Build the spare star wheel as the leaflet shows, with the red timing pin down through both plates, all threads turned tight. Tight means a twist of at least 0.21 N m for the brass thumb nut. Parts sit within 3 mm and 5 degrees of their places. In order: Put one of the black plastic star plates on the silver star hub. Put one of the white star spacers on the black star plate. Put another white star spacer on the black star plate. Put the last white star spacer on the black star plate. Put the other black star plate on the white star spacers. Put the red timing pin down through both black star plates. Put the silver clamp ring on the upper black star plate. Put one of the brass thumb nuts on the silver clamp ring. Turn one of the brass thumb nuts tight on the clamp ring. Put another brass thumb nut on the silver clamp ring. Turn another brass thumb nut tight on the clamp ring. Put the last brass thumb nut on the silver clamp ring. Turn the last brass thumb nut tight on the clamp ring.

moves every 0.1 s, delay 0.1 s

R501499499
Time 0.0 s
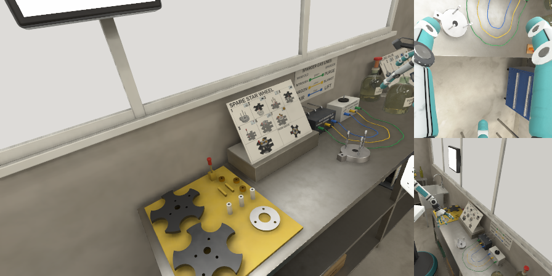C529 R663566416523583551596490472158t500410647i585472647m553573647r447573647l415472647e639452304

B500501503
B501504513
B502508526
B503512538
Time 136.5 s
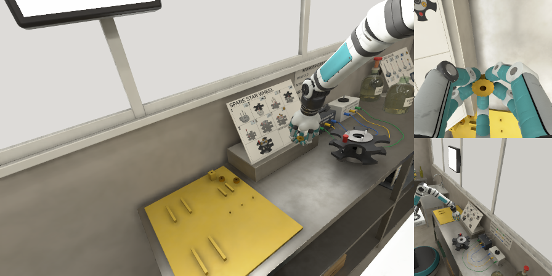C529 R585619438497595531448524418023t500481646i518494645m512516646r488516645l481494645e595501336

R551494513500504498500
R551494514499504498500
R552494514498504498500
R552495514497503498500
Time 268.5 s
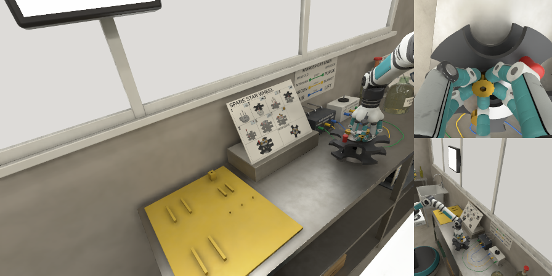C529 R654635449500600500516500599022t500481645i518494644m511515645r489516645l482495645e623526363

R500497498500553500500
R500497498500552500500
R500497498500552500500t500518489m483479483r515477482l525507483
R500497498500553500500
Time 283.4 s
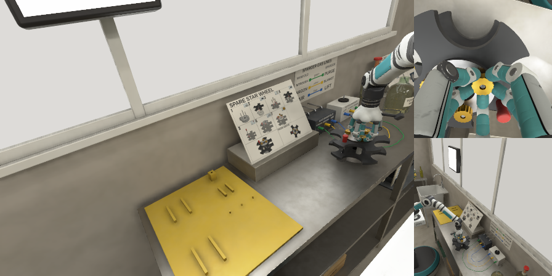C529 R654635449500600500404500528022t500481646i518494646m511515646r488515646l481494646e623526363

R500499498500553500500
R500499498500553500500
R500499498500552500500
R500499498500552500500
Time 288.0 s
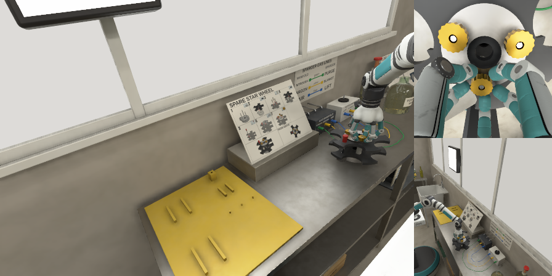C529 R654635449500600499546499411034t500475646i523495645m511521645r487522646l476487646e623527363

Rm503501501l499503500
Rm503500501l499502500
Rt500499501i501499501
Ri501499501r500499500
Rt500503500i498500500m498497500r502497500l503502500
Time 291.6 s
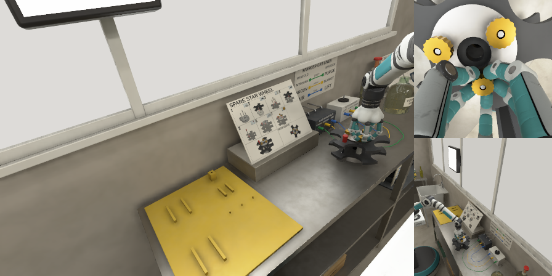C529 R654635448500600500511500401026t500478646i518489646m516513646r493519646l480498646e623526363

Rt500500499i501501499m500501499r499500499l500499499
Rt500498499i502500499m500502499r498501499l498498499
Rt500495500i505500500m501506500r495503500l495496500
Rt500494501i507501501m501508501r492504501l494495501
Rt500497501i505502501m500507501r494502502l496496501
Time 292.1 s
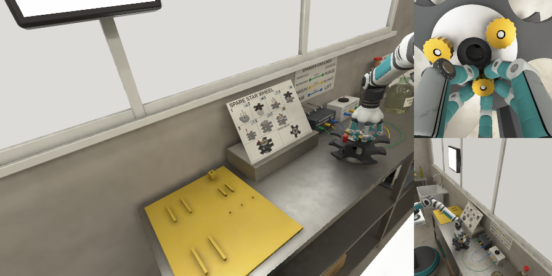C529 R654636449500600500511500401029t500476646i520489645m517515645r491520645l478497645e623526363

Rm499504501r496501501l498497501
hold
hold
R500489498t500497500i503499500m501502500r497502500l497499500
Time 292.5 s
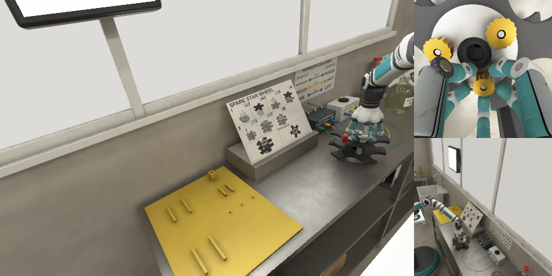C529 R654636449500600500511500401038t500473647i525491646m516522647r485522646l474492647e623526363

R501478498t500493500i506498500m503505500r495505500l494498500
R504468494502501499500t500490500i509497500m505508500r494507500l491497500
R508464489505502498500t500489500i511497500m507510500r493509500l489496500
R515464481508504496500t500489500i512497500m507510500r493510500l489496500
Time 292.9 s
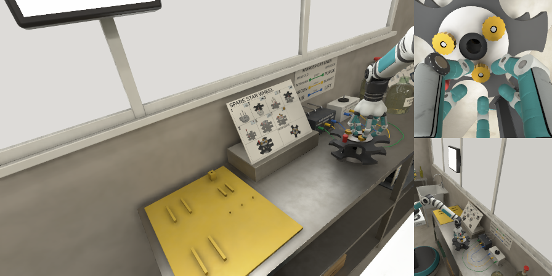C529 R655626447501600502510502400051t500466647i531489646m519527647r480527646l468490647e622523360

R522468474511506495500t500489500i512496500m507510500r493510500l488496500
R526472470513507494500t500489500i512496500m507510500r493510500l489496500
R526474469513507494500m505507500
R522478473511506494500r497504500
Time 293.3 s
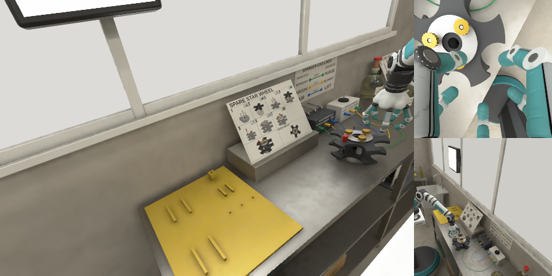C529 R665613437509598519502519402079t500452647i545485646m527538647r472538646l455486647e621509344

R518482478509505495500
R513487484506503497500
R509491489504502498500
R504496495
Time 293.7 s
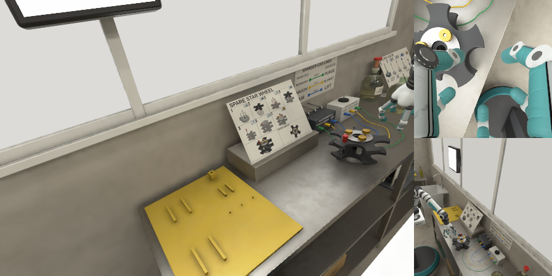C529 R672606429516594530497531405084t500450647i548484646m529541647r471541646l452484647e618501332

R500498498
hold
hold
hold
hold
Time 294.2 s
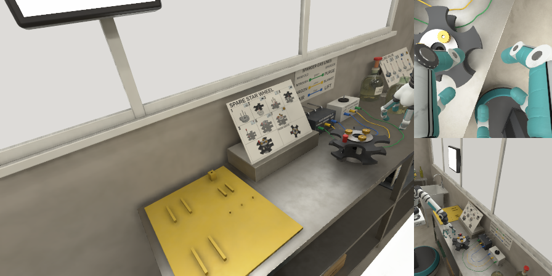C529 R673605428517594530496531405084t500450647i548484646m529541647r471541646l452484647e618500330

R500500500
hold
hold
R500499499
hold
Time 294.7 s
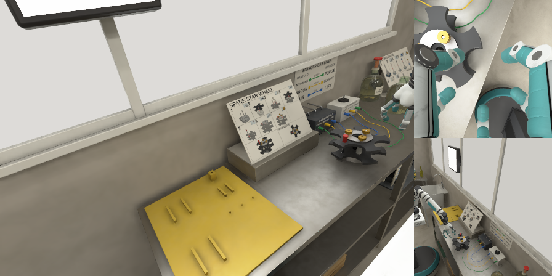C529 R673606428517594530497531405084t500450647i548484646m529541647r471541646l452484647e618500330

hold
hold
hold
hold
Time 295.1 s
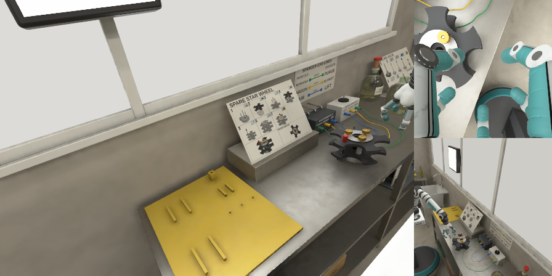C529 R673606428517594530496531405084t500450647i548484646m529541647r471541646l452484647e618500330

hold
hold
hold
hold
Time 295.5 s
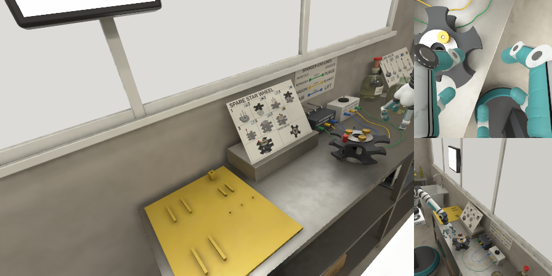C529 R673606428517594530496531405084t500450647i548484646m529541647r471541646l452484647e618500330

done
